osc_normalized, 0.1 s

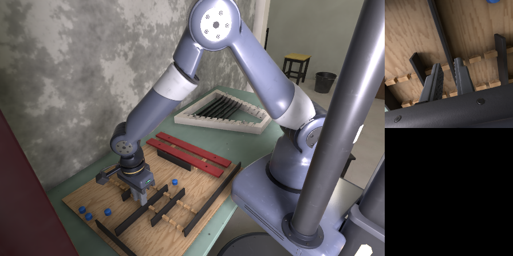R 307 403 77, 0 0 -100, 96 29 0, 20. Base. Camera -171 535 615, 70 -49 -53, -59 -81 -3

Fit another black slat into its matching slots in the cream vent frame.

[0.000, 0.000, -0.007, 0.000, 0.000, 0.000, 0.64, 0.000, 0.000, 0.000]
